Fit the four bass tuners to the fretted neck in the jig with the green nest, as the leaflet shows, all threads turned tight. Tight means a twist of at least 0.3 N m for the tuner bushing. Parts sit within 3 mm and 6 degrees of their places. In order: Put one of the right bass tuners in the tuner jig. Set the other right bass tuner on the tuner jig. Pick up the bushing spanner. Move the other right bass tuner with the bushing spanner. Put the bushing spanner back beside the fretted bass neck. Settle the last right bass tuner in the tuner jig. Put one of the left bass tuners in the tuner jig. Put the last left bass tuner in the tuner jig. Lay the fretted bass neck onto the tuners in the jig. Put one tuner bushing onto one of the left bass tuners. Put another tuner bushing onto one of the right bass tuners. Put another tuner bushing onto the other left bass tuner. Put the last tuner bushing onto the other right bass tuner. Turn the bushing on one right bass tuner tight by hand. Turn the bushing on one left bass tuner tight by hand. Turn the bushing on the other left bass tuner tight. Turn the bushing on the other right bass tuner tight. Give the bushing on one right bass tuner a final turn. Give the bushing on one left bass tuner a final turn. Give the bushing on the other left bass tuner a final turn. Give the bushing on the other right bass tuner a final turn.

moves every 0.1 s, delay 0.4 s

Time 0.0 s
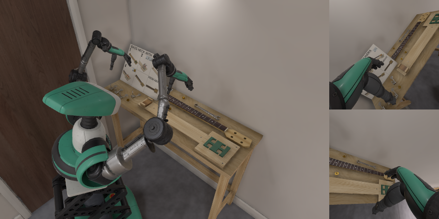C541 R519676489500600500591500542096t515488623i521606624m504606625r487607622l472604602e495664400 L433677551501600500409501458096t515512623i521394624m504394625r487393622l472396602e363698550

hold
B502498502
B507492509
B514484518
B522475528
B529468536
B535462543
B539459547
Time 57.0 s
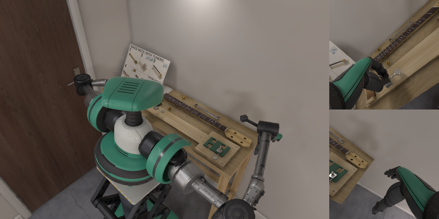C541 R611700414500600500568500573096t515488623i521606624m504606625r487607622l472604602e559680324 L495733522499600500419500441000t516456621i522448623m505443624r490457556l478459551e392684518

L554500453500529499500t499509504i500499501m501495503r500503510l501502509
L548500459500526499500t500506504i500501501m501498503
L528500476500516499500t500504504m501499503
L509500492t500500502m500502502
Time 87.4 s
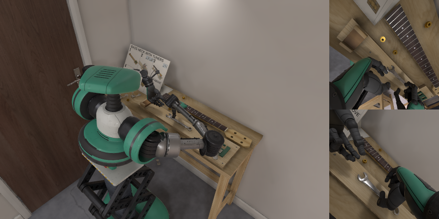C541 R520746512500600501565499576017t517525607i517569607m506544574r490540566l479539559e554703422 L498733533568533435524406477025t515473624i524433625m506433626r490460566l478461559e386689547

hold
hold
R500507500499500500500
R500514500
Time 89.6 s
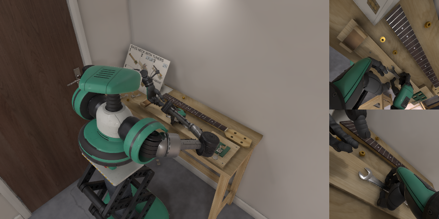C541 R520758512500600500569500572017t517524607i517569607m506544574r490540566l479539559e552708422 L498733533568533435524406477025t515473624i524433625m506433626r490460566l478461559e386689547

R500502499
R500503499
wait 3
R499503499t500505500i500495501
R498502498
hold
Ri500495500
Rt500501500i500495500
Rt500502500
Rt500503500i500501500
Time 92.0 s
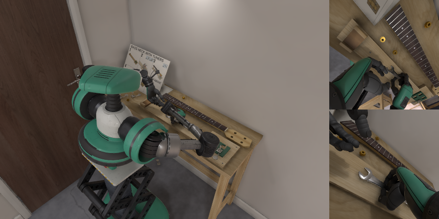C541 R520758511500600500569500572005t518532606i518560607m507544568r490540560l480539554e552709422 L497733533568533435524406477025t515473624i524433625m506433626r490460566l478461559e386689547

R502490499506500506500t500502499i501496498m500501498r500501499l500501499
R502489499506500507500r500502500l500501500
R502489498506500507500
R502488498507500507500i500496498m500500501r500501501l500500501
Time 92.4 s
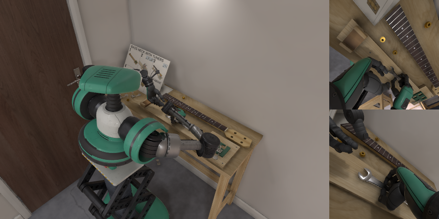C541 R519756511495600504569500572004t518532606i518560608m507544565r490541558l479540552e553708419 L498733533568533435524406477025t515473624i524433625m506433626r490460566l478461559e386690547

R502489497507500507500
R502489497507500508500
R502490497506500507500t500504498i501494498
R503491498505500505500
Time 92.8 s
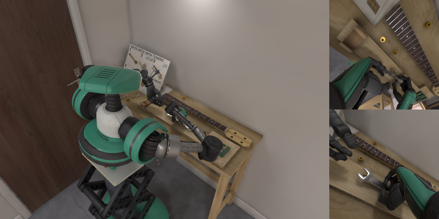C541 R520751511485598513569501572005t518532607i518560608m507545565r490542558l479541552e554707413 L498733533568533435524406477025t515473624i524433625m506433626r490460566l478461559e386690547

R501495498503500503500t500506497i501494498m500500499r499501498l500501499
hold
R500499500m500500498
hold
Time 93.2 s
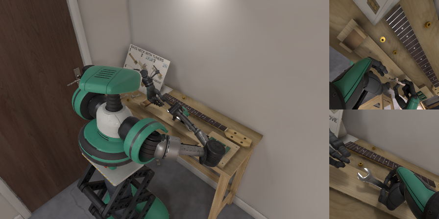C541 R520748510477595520569501572005t518532607i518559608m507544565r490542559l478541553e555707406 L498733533568533435524406477025t515473624i524433625m506433626r490460566l478461559e386690547

hold
hold
L505504493504499494500
L509508486507499489500
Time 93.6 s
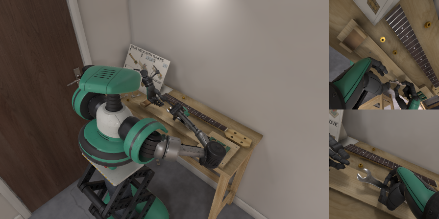C541 R520747510476595521569501572005t517532607i518558608m507544564r490543557l478542552e555707405 L498733533568533435524406477025t515473624i524433625m506433626r490460566l478461559e386690547

L511510482508499487500
L511508483507499489500
L511507485505499493500
L511506488
L512505490e512500503
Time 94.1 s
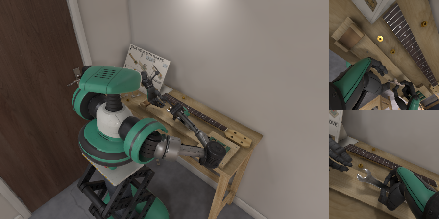C541 R521748510476595521569501572005t517532607i518558608m507544563r490543557l478542552e555707405 L500735530571531437515406471025t515473624i523433625m506433626r490460566l478461559e384691547

L512504491
L512503490
L510504490
L507502494
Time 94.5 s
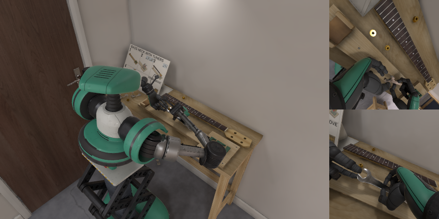C541 R520747510476595521569501572005t517532607i518558608m507544563r490543557l478542552e555707405 L505738524574528440508406466025t515473624i523433625m506433626r490460566l478461559e387692547

L503501498
hold
hold
hold
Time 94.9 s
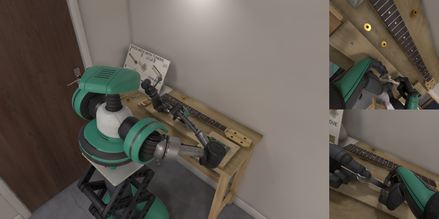C541 R521748510476595521569501572005t517532607i518558608m507544563r490543557l478542552e555707405 L510739520574528440508406466025t515473624i523433625m506433626r490460566l478461559e392693548

Lt500494500i500505500m500506500
hold
Li500505500m500506500
Lt500495500i500506500m500506500
Lt500496500i500505500m500506500
Lt500496500i500506500m500506500
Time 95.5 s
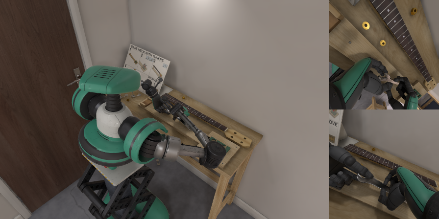C541 R521748510476595521569501572005t517532607i518558608m507544563r490543557l478542552e555707405 L510739521575528440508406466017t515469624i524437626m506437626r490460566l478461559e392693548

L500499499500500499500t500495500i500506500m500501499
L500499499t500495500i500506500
Lt500499499i500502499m500503498
Lt502481492i497511495m499514494r500500499l501500499
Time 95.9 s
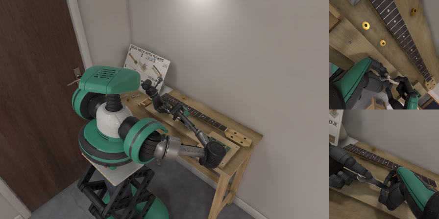C541 R521747510476595521569501572004t517532607i518558608m507544563r490543557l478542552e555706405 L510739521575528440508406466008t515465624i524442626m507442626r490460566l478461559e392693548

Rt501507495i501496499m500501499r500500499l500500499 Lt505463479i495520489m498523488r500500497l501500497
Lt508452467i494526485m497527483
Lm497526484r500500497
Lr500500497l500500498
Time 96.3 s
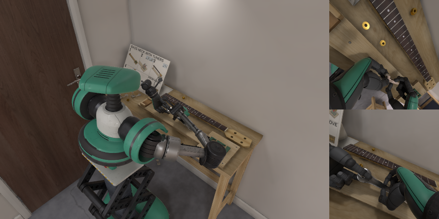C541 R521747510476595521569501572004t517532607i518558607m507544563r490543557l478542552e555706405 L510739521575528440507406466004t515463625i524445626m507442626r490460566l478461559e392693548

Ll501500498
Lr500500497l501499498
Lr500500497l500499498
hold
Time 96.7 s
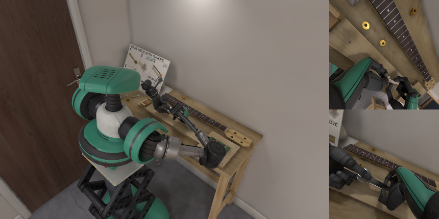C541 R520747510476595521569501573005t518532607i519559608m507545563r490543556l478542551e555706405 L510739520575528440507406466000t515460624i523446625m507445625r491460561l479461555e392693548

Lr500499497l500500498
hold
Ll500499498
hold
Lr499499499
hold
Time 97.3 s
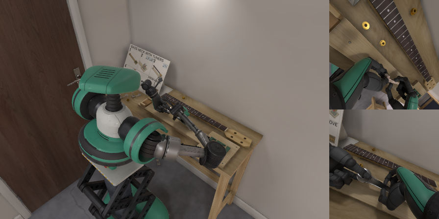C541 R520747510476595521569501573005t518532607i519559608m507545563r490543556l478542551e555706405 L510739520575528440507406466000t515460624i523446625m507445625r491459557l479460552e392693548

hold
Rt500503498i500498499 Li494526485r500498499l500499500
Rt499500500i500499500
Rt500499500i500501500
Rt500498500i500502500
Rt500497500i500503500
Rt500496500i500503500
Rt500492501i499509500m500499504r500499502l501499503
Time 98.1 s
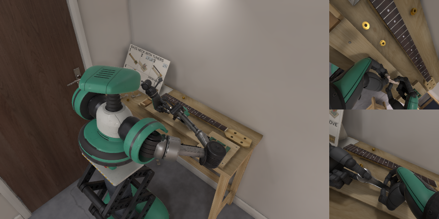C541 R521747510476595521569501572005t517532607i519559608m507545563r490543556l478542551e555706405 L510739520575528440507406466000t515461624i524446625m507445625r490457555l478458551e392693548

Rt500494500m500498507r500498506
Rt499496499m500498508l501498506
R500500500i499502500m500499507r500499503l500499504
Rm500500505r500500502l500500503
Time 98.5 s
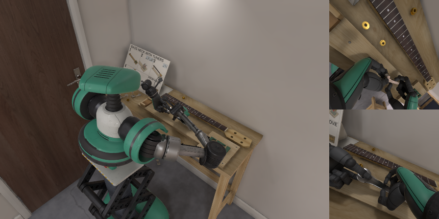C541 R521747510476595521569501572011t517528607i519563608m507545563r490543556l478542551e555706405 L510739520575528440507406466000t515461624i524446625m507445625r490457555l478458551e392693548

Rr500500502l500500502
hold
Rr500500502
R500496499r500500502l501500501
